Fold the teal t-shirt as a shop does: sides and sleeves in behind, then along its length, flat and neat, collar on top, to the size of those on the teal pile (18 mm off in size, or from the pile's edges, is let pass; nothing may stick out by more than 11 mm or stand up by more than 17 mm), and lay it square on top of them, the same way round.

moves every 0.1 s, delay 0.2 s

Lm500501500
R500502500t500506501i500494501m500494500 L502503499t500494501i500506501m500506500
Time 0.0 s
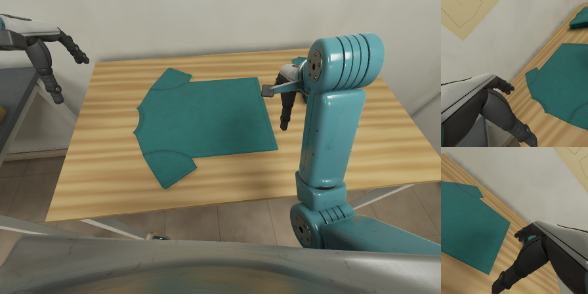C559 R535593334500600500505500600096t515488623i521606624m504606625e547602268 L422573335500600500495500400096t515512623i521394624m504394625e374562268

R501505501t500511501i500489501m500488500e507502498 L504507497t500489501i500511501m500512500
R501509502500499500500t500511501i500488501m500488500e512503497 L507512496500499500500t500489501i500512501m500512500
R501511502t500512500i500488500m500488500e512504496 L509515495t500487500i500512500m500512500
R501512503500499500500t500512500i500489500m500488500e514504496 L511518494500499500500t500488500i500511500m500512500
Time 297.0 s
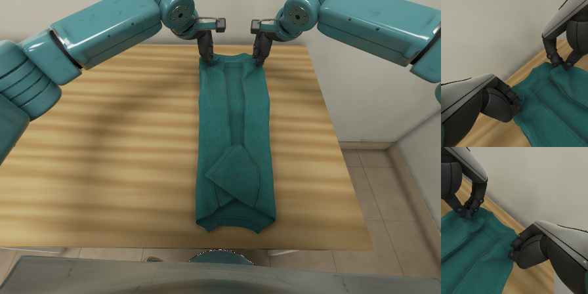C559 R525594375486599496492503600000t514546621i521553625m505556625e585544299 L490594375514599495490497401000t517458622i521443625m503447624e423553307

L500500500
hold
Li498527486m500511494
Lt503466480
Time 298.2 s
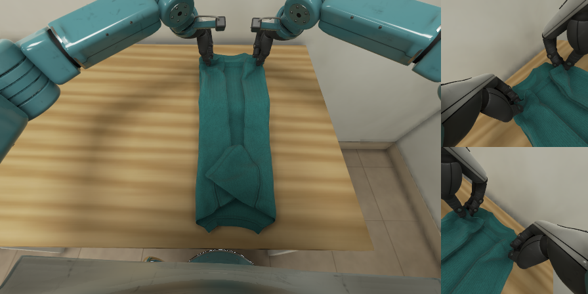C559 R525594374486599496492503600000t514546621i521553625m505556625e586544299 L490593375514599495490497401000t518458623i522444626m504448624e423552307

R500494492501500500500 L500494492501500500500
R500493492501500500500 L500494491501500500500
R500492491501499500500 L500493490501500500500
R500491489501500500500 L500491489501500500500
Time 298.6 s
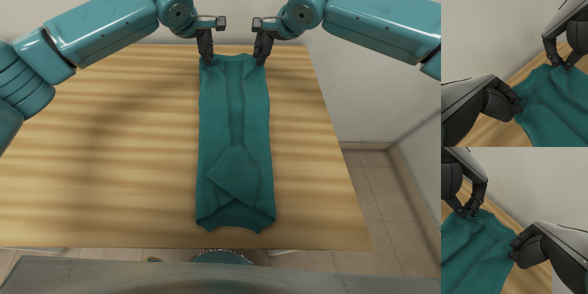C559 R525591372486599497493502600000t514546621i521553625m505556625e588543298 L490591372514599497490498401000t518458623i522444626m504448624e421552306

R500490488501500500500 L500490488502500500500
R500489487502500500500 L500490487502500500500
R500489487502500500500e509492496 L500489487
R500488486502500500500 L500488487502500500500
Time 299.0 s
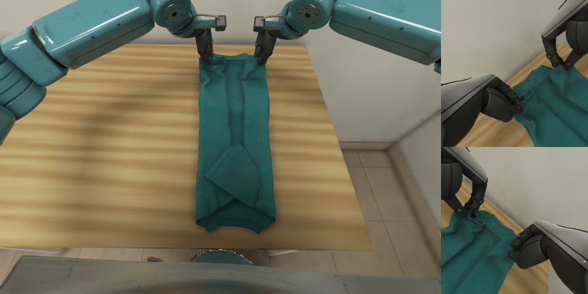C559 R525588367486599499492500600000t514546621i521553625m505556625e591541297 L490587367514599499490501401000t518458623i522444626m504448624e418552306

R500487486502500500500 L500487486502500500500e492493499
R499487485502500500500 L500487485502500500500e492492499
R500487485502500500500 L499487484502500500500
R500486484502499500500 L500486484502500500500
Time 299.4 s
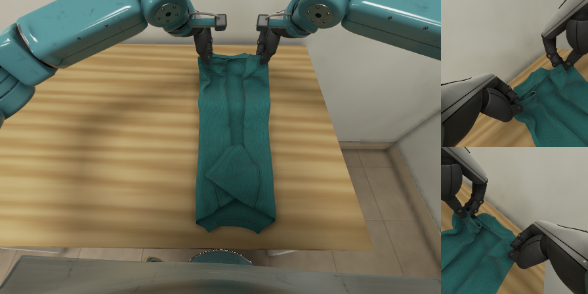C559 R525582361486599503492496600000t514546621i521553625m505556625e596538295 L490582362515599502490504401000t518458623i522444626m504448624e415550305

R500486483502500500500 L500486484502500500500
R500486483502500500500 L500486483503500500500
R500486483503500500500 L500487483503500500500
R500487483503500500500 L500487482502500500500
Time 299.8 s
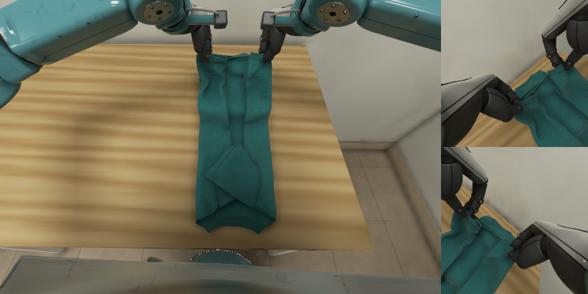C559 R525576354486599506492493599000t514546621i521553625m505556625e599536293 L490576355515599506490507401000t518458623i522444626m504448624e412547305

R499487482502500500500 L500487482502500500500
R500488482502500500500e506490495 L500487483503500500500
R499488483503500500500 L499488483503500500500
R500488484 L500489483502500501500
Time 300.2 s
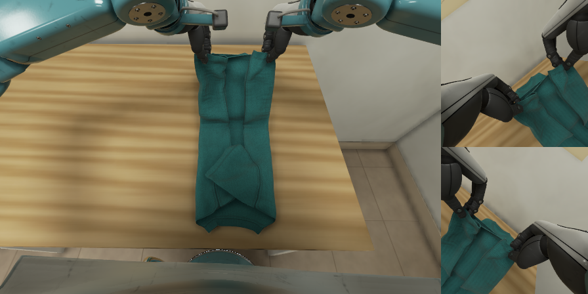C559 R525571348486598510492489599000t514546621i521553625m505556625e602534291 L490571348515598509490511401000t518458623i522444626m504448624e410546304

R500489484502500500500 L500489484502500501500
R500489485502500500500 L500489485502500500500
R499489485502500500500 L500489486
R500490486 L500490487501500500500
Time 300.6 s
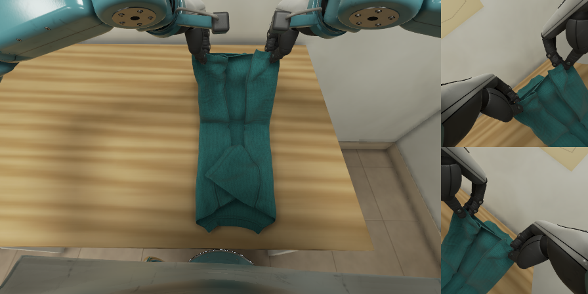C559 R525565340486598514492485599000t514546621i521553625m505556625e605531289 L490565340514598514490516402000t518458623i522444626m504448624e410543304

R500491488501500499500 L500491487502500500500e500491501
R500491489502500500500 L500492488
R500492489 L499493490501500500500
R500493491501500500500 L500493491
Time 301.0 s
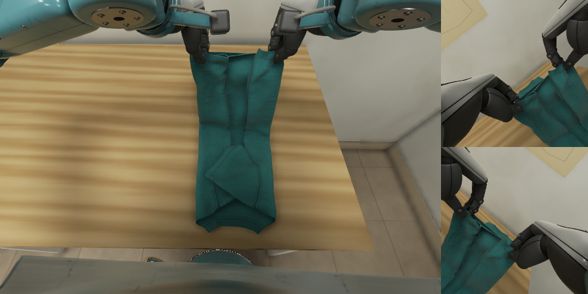C559 R525561334486598516492482598000t514546621i521553625m505556625e605528288 L490561334515597517490518402000t518458623i522444626m504448624e410541304

R500494492 L500494491501500501500
R499495493 L500494493
R500496494501500500500 L500495495501500500500
L500497497
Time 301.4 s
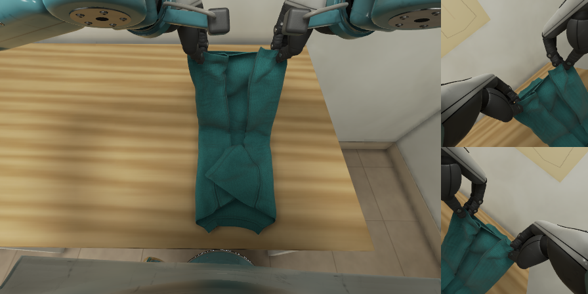C559 R525558330486597518492480598000t514546621i521553625m505556625e606527287 L489558330514597518490520402000t518458623i522444626m504448624e410538305

R500499499
hold
hold
hold
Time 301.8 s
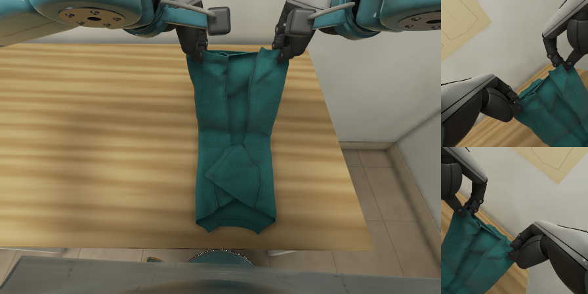C559 R525556328486597519492480598000t514546621i521553625m505556625e606526287 L489556329514597519490521403000t518458623i522444626m504448624e411537305

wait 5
R500500501 L500500501 B499500500
R500500503 L500500502 B498500500
R500500503 L500500503 B497499500
R500500504 L500500504 B496499501
R500500505 L500500505 B495499501
R499500506 L500500506 B494499501
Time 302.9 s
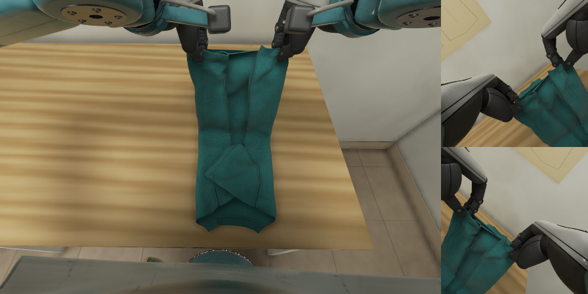C559 R525556329486597519492480598000t514546621i521553625m505556625e606526287 L489556330514597519490521403000t518458623i522444626m504448624e411537305

R499500507 L500500507 B493499501
R500500507 L500500508500501500500 B492499501
R500500508e499497500 L499500509 B492499501
R500500509 L499500509 B491499501
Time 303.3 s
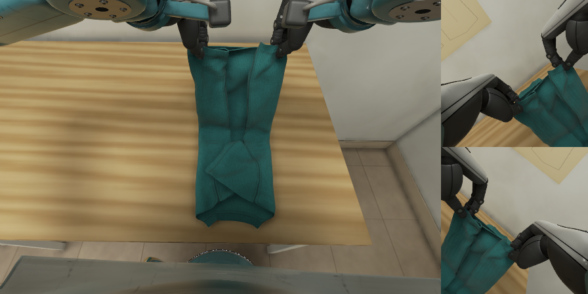C559 R524556332486597519492480598000t514546621i521553625m505556625e605526287 L489556332514597519490520403000t518458623i522444626m504448624e411538305

R500499510 L500500510 B490499501
R500500511 L500500511 B489498501
R500500512 L500500512 B489498501
R500500512 L500500513 B488498501
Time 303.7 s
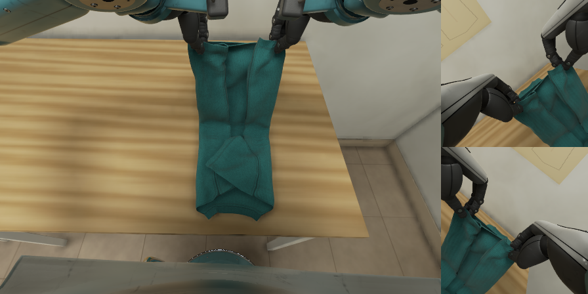C559 R524557336486597519492480598000t514546621i521553625m505556625e605526288 L489557336514597519489520403000t518458623i522444626m504448624e410538304

R500500513 L500500513 B487498502
R500500513501501500500 L500500513 B487498502
R500499514 L500500514 B486498502
R500500515 L500500515 B486498502
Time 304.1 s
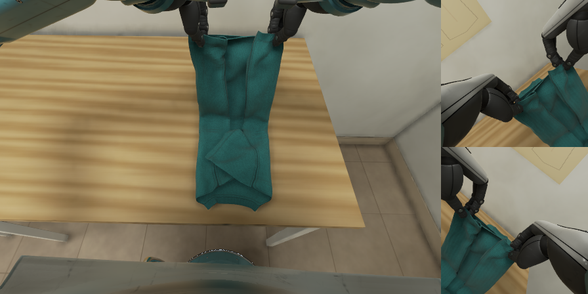C559 R524557341486597519492480598000t514546621i521553625m505556625e604527289 L489557342514597519489520403000t518458623i522444626m504448624e410539304

R500500514 L500499515501501500500 B485498502
R500500515 L500500516 B485498501
R499499516 L499500516 B485498501
R500500516 L500500517 B484498502
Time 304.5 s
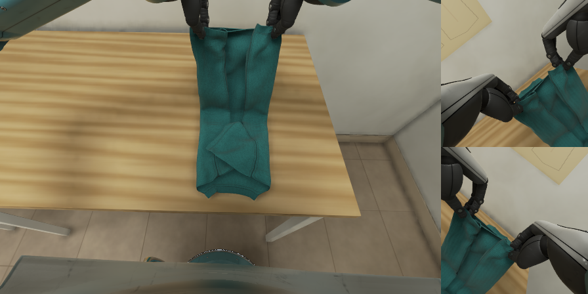C559 R524557347486597520493479598000t514546621i521553625m505556625e602528290 L489557348514597519489521403000t518458623i522444626m504448624e411539305

R500500516500501500500 L500499517e502497501 B484497502
R500500516 L500499516e502496501 B484497502
R500500517 L500500517 B483498502
R500500517e494497503 L500501517500501500500 B483498502
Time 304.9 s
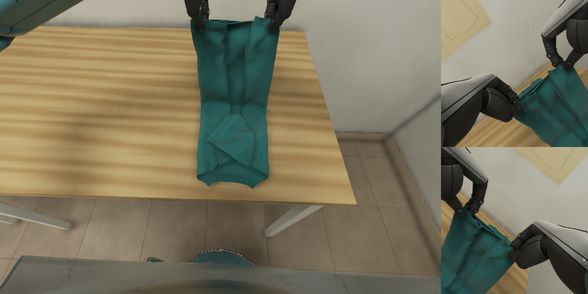C559 R524557354486597519494480598000t514546621i521553625m505556625e599528292 L489557355515597519489521403000t518458623i522444626m504448624e412539305

R499499516 L499500517 B484497502
R501499517 L500500517 B484497502
R501501518 L501501517 B483498502
R500500517 L500500517 B483498502
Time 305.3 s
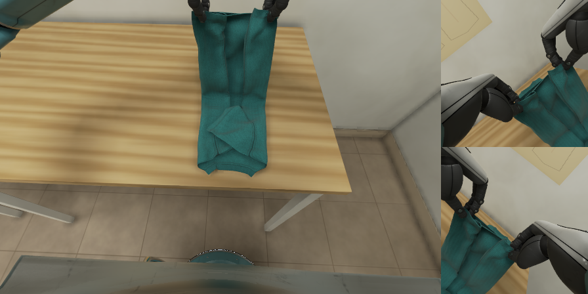C559 R524557362486597520494480598000t514546621i521553625m505556625e597528294 L489557363515597519488521403000t518458623i522444626m504448624e414539306

R499499515501501500500 L499499516 B484498502
R500500516 L500499517 B485497502
R501500517 L501500517 B485497502
R500500516 L500500516500501500500 B484498502
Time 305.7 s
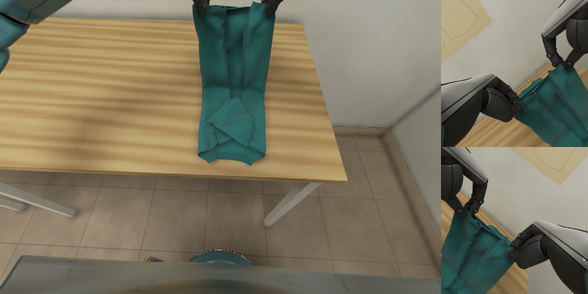C559 R524557369487597520494479598000t514546621i521553625m505556625e593528296 L489557370515597519488521403000t518458623i522444626m504448624e416539307

R500499514 L500499515 B485498502
R499499514 L499500514 B485498502
R501500515 L501501515 B486498502
R501500514500501500500 L500500514 B487498501
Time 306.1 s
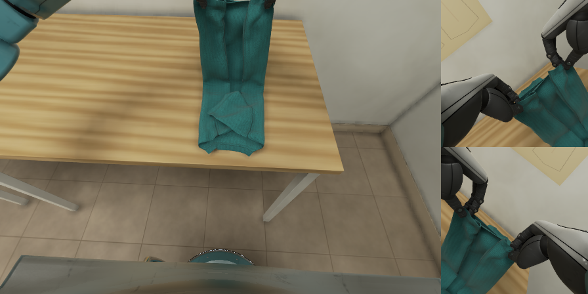C559 R524557376487597520495479598000t514546621i521553625m505556625e589529298 L489557377515597518487520403000t518458623i522444626m504448624e420538308

R500500513 L500499514 B487498501
R500501513 L500500513 B487498502
R500500511 L501499512 B488498502
R500500511 L500499511 B489498501
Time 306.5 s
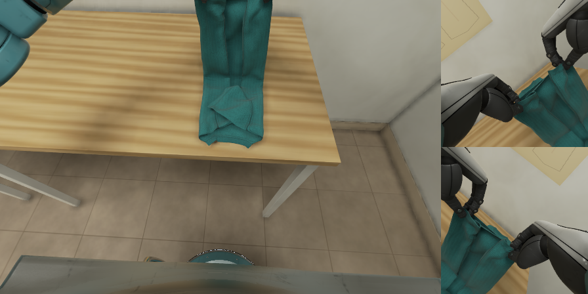C559 R525557382487597520495480598000t514546621i521553625m505556625e585529299 L489557383515597518487520403000t518458623i522444626m504448624e423538308

R500500511 L500500511 B490499501
R500500510 L500500510 B491499501
R500500509 L499500509 B491499501
R500500508 L500500508 B492499501
